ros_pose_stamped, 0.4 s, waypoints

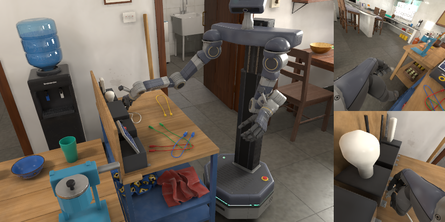R 597 -534 41, 40 -17 -90, -39 -92 0, 0, tips 3 39 104, 20 51 108, 7 45 62, -11 43 55, -22 42 51. L 453 271 149, 58 -58 -58, -71 -70 0, 60, tips 15 -9 125, 21 -84 126, 4 -85 125, -12 -85 122, -28 -87 109. Base. Camera 1393 814 815, -58 -67 -46, -73 68 -6
right_pose: {position: {x: 0.5966, y: -0.5342, z: 0.0412}, orientation: {x: 0.956, y: -0.192, z: 0.219, w: 0.044}}
right_gripper: {position: 0.0000}
right_thumb: {thumb_x: 0.0034, thumb_y: 0.0387, thumb_z: 0.1036}
right_index: {index_x: 0.0196, index_y: 0.0508, index_z: 0.1075}
right_middle: {middle_x: 0.0066, middle_y: 0.0450, middle_z: 0.0624}
right_ring: {ring_x: -0.0106, ring_y: 0.0429, ring_z: 0.0554}
right_little: {little_x: -0.0221, little_y: 0.0421, little_z: 0.0507}
left_pose: {position: {x: 0.4534, y: 0.2709, z: 0.1491}, orientation: {x: 0.819, y: -0.341, z: 0.425, w: 0.178}}
left_gripper: {position: 0.0601}
left_thumb: {thumb_x: 0.0150, thumb_y: -0.0095, thumb_z: 0.1245}
left_index: {index_x: 0.0210, index_y: -0.0844, index_z: 0.1257}
left_middle: {middle_x: 0.0041, middle_y: -0.0847, middle_z: 0.1254}
left_ring: {ring_x: -0.0124, ring_y: -0.0850, ring_z: 0.1216}
left_little: {little_x: -0.0277, little_y: -0.0866, little_z: 0.1090}
base: {forward: 0.0000, left: 0.0000, turn_left: 0.000}

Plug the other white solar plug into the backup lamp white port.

right_pose: {position: {x: 0.5949, y: -0.5345, z: 0.0410}, orientation: {x: 0.945, y: -0.189, z: 0.262, w: 0.054}}
right_gripper: {position: 0.0003}
right_thumb: {thumb_x: 0.0185, thumb_y: 0.0515, thumb_z: 0.0989}
right_index: {index_x: 0.0215, index_y: 0.0399, index_z: 0.0999}
right_middle: {middle_x: 0.0066, middle_y: 0.0460, middle_z: 0.0604}
right_ring: {ring_x: -0.0108, ring_y: 0.0431, ring_z: 0.0551}
right_little: {little_x: -0.0221, little_y: 0.0421, little_z: 0.0498}
left_pose: {position: {x: 0.4530, y: 0.2709, z: 0.1494}, orientation: {x: 0.819, y: -0.340, z: 0.425, w: 0.178}}
left_thumb: {thumb_x: 0.0151, thumb_y: -0.0092, thumb_z: 0.1246}
left_index: {index_x: 0.0210, index_y: -0.0850, index_z: 0.1256}
left_middle: {middle_x: 0.0041, middle_y: -0.0845, middle_z: 0.1254}
left_ring: {ring_x: -0.0125, ring_y: -0.0855, ring_z: 0.1216}
left_little: {little_x: -0.0275, little_y: -0.0865, little_z: 0.1095}
base: {forward: -0.0001, left: 0.0000, turn_left: 0.000}
